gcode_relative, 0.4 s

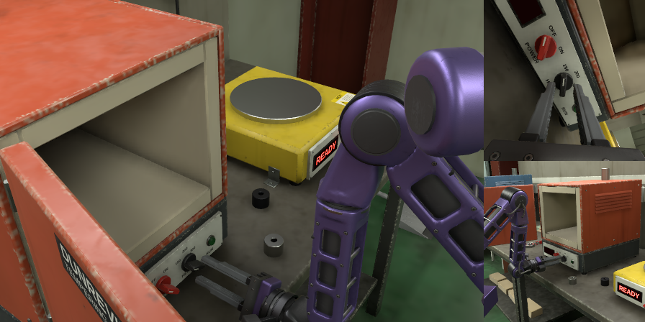R 332 422 66, 71 70 -3, 37 -34 86, 28. Camera -319 457 741, 82 -13 -56, -16 -99 0

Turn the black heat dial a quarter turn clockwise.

G91 G1 X13.6 Y14.9 Z-1.5 A0.1 B-0.2 C0.6 S25.0
